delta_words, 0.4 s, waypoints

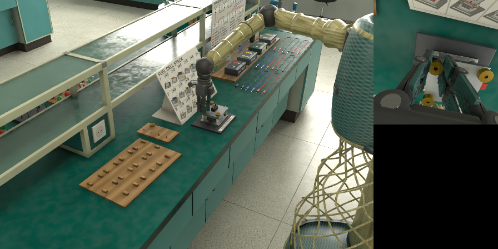R 81 1011 1756, 0 100 0, 57 0 82, 21. Base. Camera 1934, 0 53 85, 100 0 0

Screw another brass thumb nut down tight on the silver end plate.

R down 1 cw 46 close 4 B500500500
